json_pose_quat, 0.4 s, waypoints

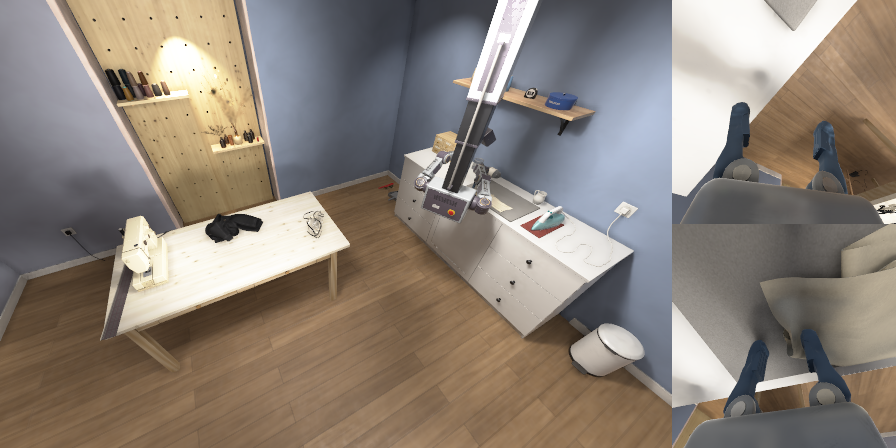R 533 -113 40, -2 -3 -100, -44 -90 3, 37. L 500 92 123, 0 0 -100, -100 2 0, 72. Base. Camera -1664 -239 1303, 59 44 -68, 60 -80 0
{"right": {"position": [0.533, -0.113, 0.040], "rotation": [0.016, 0.975, -0.223, -0.005], "gripper": 0.037}, "left": {"position": [0.500, 0.092, 0.123], "rotation": [0.001, -0.699, 0.715, -0.002], "gripper": 0.072}, "base": [0.000, 0.000, 0.000]}

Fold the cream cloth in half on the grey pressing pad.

{"right": {"position": [0.529, -0.116, 0.075], "rotation": [0.015, 0.994, -0.105, -0.003], "gripper": 0.045}, "left": {"rotation": [0.002, -0.699, 0.715, -0.001]}}
